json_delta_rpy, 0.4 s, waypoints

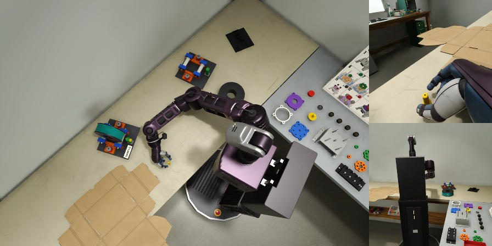R 323 114 29, -73 -6 -68, -8 100 0, 17, tips 13 19 104, 13 59 105, 6 37 62, -8 34 56, -18 32 50. Base. Camera 150 225 1305, 15 -25 -96, -86 -50 -1

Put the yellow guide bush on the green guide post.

{"arm": {"position": {"x": -0.3, "y": -0.6, "z": -8.8}, "grip": 0.20, "thumb": {"thumb_x": 0.1, "thumb_y": -0.1, "thumb_z": 0.0}, "index": {"index_x": -0.3, "index_y": -0.6, "index_z": -0.1}, "middle": {"middle_x": -0.1, "middle_y": 0.1, "middle_z": -0.5}, "ring": {"ring_x": -0.1, "ring_y": 0.5, "ring_z": -0.2}, "little": {"little_x": 0.5, "little_y": 0.8, "little_z": 0.5}}}
